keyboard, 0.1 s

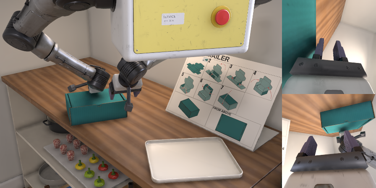R -64 443 1046, -21 75 63, -95 -1 -31, 80. L -214 488 1264, -29 41 87, -13 -91 38, 30. Base. Camera 1402, 0 39 92, 100 0 0

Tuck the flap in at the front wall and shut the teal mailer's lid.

L> r17 w2 k4 l1 z40
